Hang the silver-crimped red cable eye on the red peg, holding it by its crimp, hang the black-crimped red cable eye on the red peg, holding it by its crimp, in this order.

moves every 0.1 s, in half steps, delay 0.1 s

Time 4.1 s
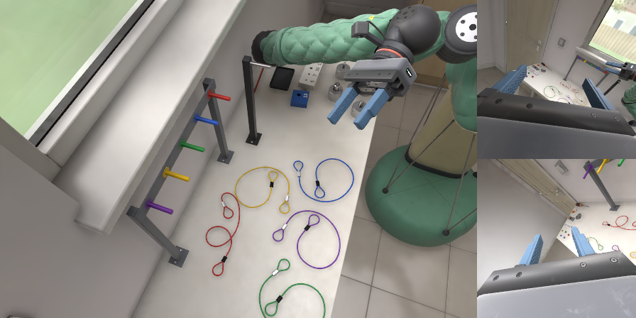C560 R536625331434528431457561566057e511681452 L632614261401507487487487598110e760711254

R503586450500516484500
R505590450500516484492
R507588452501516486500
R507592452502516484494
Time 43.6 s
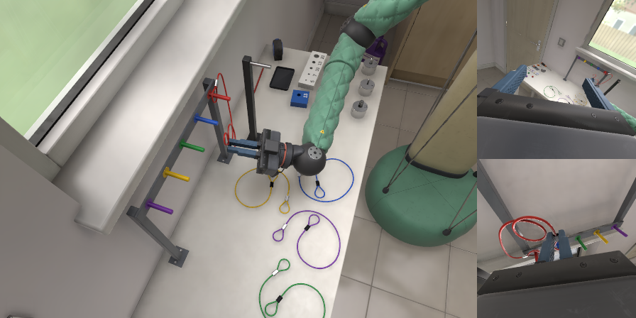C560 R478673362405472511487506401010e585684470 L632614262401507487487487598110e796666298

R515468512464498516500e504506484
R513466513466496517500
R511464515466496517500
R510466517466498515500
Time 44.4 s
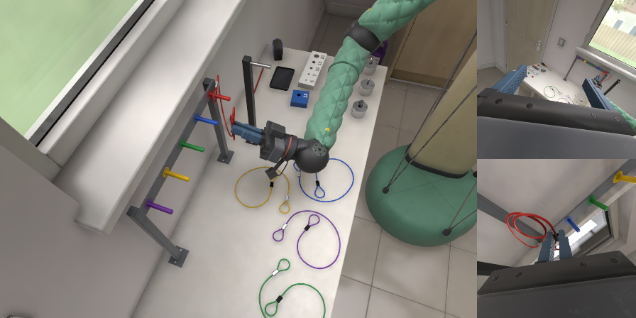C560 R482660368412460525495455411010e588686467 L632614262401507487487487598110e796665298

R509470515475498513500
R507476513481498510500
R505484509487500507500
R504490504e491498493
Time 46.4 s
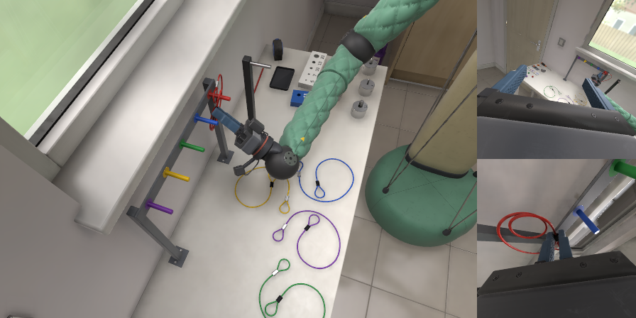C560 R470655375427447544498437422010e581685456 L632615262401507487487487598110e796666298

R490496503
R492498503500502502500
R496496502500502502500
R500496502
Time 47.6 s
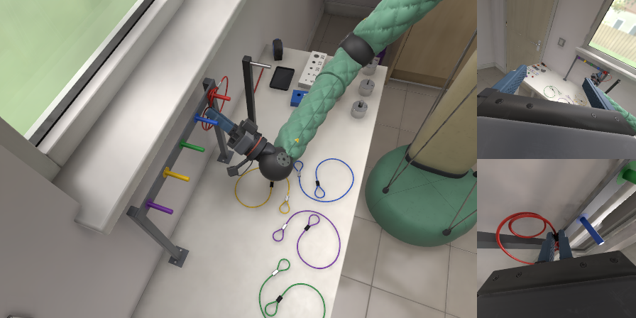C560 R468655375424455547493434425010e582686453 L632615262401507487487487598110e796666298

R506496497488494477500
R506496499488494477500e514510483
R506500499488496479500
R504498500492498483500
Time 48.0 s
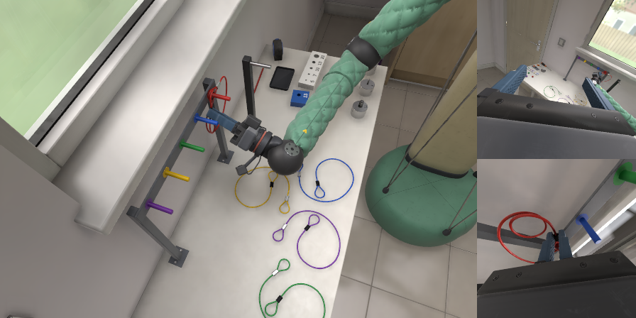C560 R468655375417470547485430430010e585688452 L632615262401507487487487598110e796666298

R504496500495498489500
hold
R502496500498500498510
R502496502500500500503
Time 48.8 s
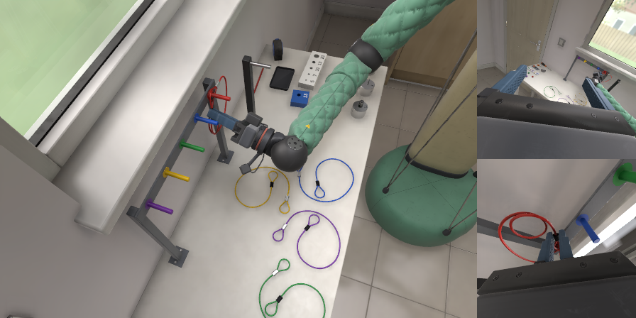C560 R469655374415478547481429432016e587689450 L632615262401507487487487598110e796666298

R502496500500498500504
hold
hold
R504496502
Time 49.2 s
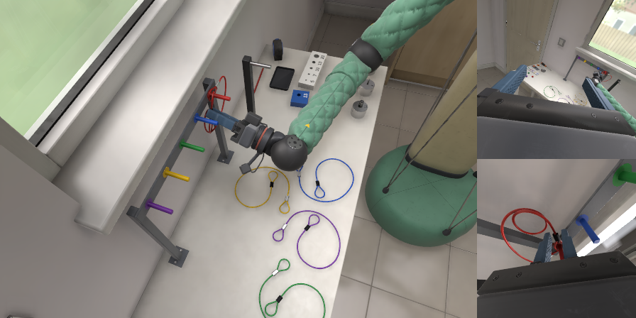C560 R468655374414478547481429432020e587689451 L632614262401507487487487598110e796666298

hold
hold
hold
hold
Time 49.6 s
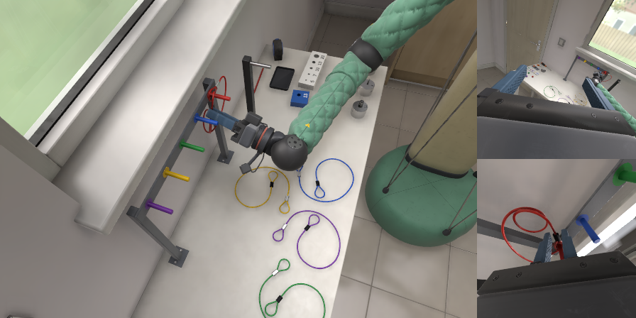C560 R469655374414478547481429432020e587689451 L632615262401507487487487598110e796666298

R506496499
R510498497
R519498494
R525500490500500500506
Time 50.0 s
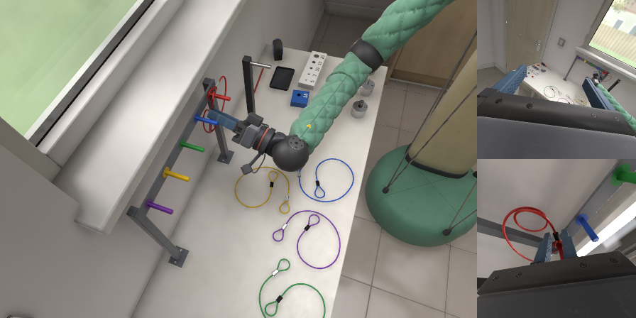C560 R470655374414478547481429432020e588689451 L632615262401507487487487598110e796666298

R538502484
R548504479500500500513e516508484
R561504472e520510482
R569502471500502502518e526512479
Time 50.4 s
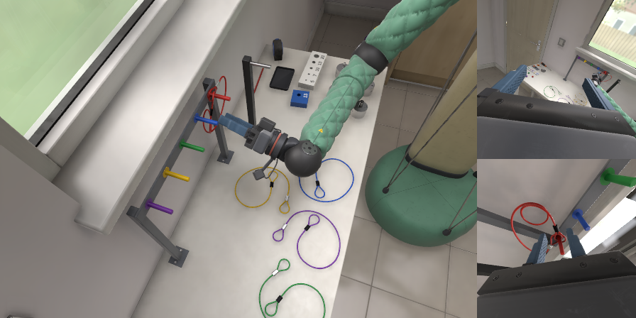C560 R480657369414478547481429432039e593692449 L632614262401507487487487598110e796666298

R578502468e533516475
R584500466500500500515e537516476
R579498470e534516477
R567496475500500500505e528512479
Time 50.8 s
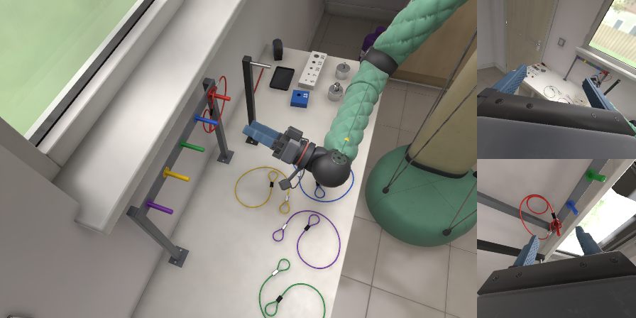C560 R496658362414478547481429432072e601695446 L632615261401507487487487598110e796666298

R548496483
R531496489
R514498497
hold
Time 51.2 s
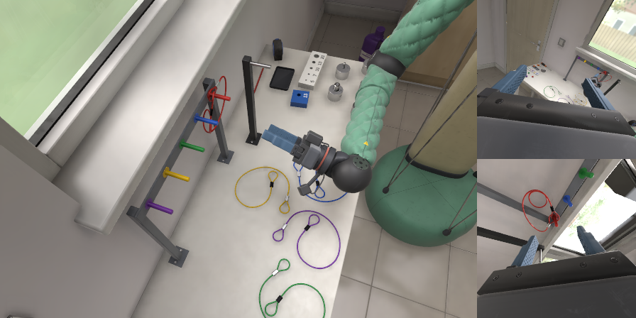C560 R503657359414478547481429432077e604696445 L632614261401507487487487598110e796666298

hold
hold
hold
hold
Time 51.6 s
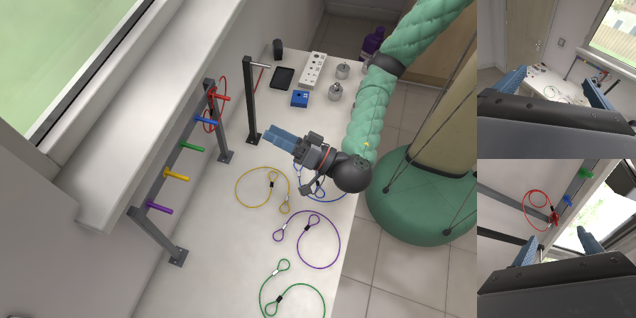C560 R503658359414478547481429432077e604696445 L632615261401507487487487598110e796666298

R500498502
hold
hold
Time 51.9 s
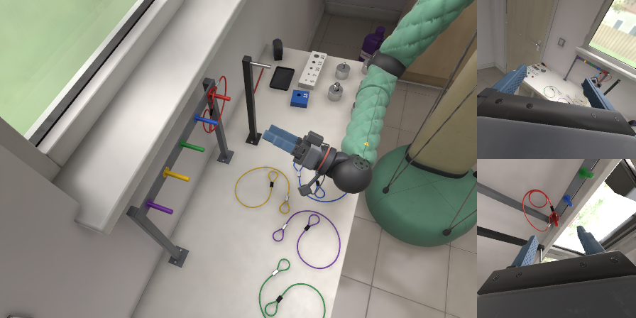C560 R503658359414478547481429432077e604696445 L632615261401507487487487598110e796666298

hold
hold
hold
hold
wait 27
done
